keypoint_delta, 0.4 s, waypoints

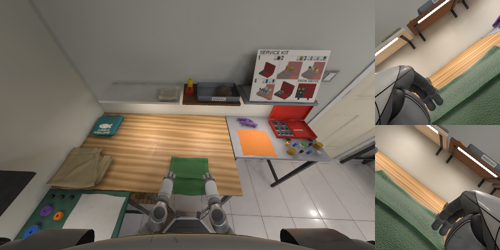R 111 816 250, -3 87 49, -5 -49 87, 44, tips 14 21 134, 25 81 135, 7 81 136, -11 82 131. L -92 815 258, 7 87 49, -11 49 -86, 45, tips 14 -20 134, 24 -81 135, 6 -81 135, -11 -81 132. Base. Head 0 48. Camera 847, 0 74 67, 100 0 0

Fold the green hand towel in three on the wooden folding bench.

R497503477501504494499492512t498489501i500500500m500500500r500500500 L497502479499503496501494507t499507500m500500500r500500500 B500500500
